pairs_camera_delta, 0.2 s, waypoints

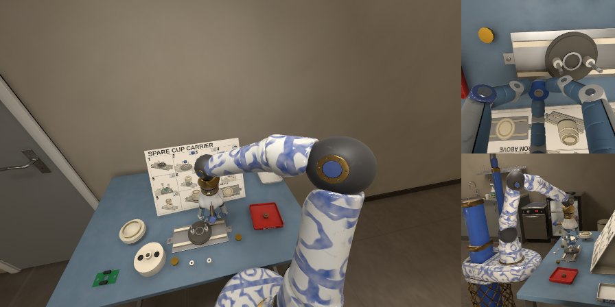R -68 238 636, 0 79 61, -94 -21 28, 21, tips 0 -18 146, 17 9 146, -16 9 146. Base. Camera 679, 0 -80 -60

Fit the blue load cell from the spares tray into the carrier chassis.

position x=-40 y=+13 z=-14 rotation rx=-0.5 ry=-1.5 rz=-0.5 grip=-15 thumb thumb_x=+0 thumb_y=+7 thumb_z=-3 index index_x=-8 index_y=-5 index_z=-4 middle middle_x=+9 middle_y=-4 middle_z=-4 | base forward=+0 left=+0 turn_left=+0.0
